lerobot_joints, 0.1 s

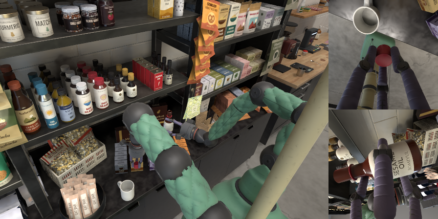R joints 14 -3 83 82 -34 -64 63, 575 -130 417, 94 32 -9, 2 -31 -95, 67. L joints -7 52 15 85 140 -36 90, 568 88 243, 2 5 -100, 76 -65 -1, 28. Torso joints 486. Camera -100 497 1203, 60 -53 -60, -63 -78 5
{"right_j1.pos": 14.1, "right_j2.pos": -3.0, "right_j3.pos": 83.2, "right_j4.pos": 82.3, "right_j5.pos": -33.5, "right_j6.pos": -64.1, "right_j7.pos": 62.6, "right_grip.pos": 65, "left_j1.pos": -6.6, "left_j2.pos": 52.4, "left_j3.pos": 15.0, "left_j4.pos": 84.6, "left_j5.pos": 139.6, "left_j6.pos": -36.4, "left_j7.pos": 90.4, "left_grip.pos": 27, "t1.pos": 485.5}

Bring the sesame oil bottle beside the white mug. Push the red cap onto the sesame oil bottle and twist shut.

{"right_j1.pos": 19.2, "right_j2.pos": 8.8, "right_j3.pos": 83.6, "right_j4.pos": 74.9, "right_j5.pos": -49.4, "right_j6.pos": -66.9, "right_j7.pos": 64.3, "right_grip.pos": 56, "left_j1.pos": -4.9, "left_j2.pos": 46.9, "left_j3.pos": 15.3, "left_j4.pos": 87.5, "left_j5.pos": 140.0, "left_j6.pos": -38.2, "left_j7.pos": 98.6, "left_grip.pos": 0, "t1.pos": 485.6}
